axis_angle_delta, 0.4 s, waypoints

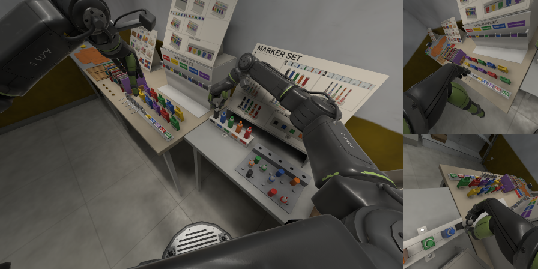R 614 -209 112, 0 -1 -100, 33 95 -1, 12, tips 15 33 124, 23 61 125, 6 60 125, -10 40 61, -21 40 55. L 555 99 300, 0 0 -100, -100 0 0, 96, tips 15 12 123, 21 -106 124, 4 -106 125, -13 -107 122, -28 -104 102. Base. Camera 101 -17 523, 64 -14 -76, -21 -98 0

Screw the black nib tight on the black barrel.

right position: -0.2 0.0 -0.1; rotation: 0.00 0.00 -1.00 39.5; gripper: 0.0; thumb: 0.2 1.6 -0.5; index: -0.1 -0.7 -0.3; middle: 0.0 -0.8 -0.4; ring: 0.0 0.0 -0.3; little: 0.0 0.1 -0.3
left position: -0.1 -0.1 0.0; rotation: 0.79 -0.61 0.07 0.1
base: 0.0 0.0 0.0
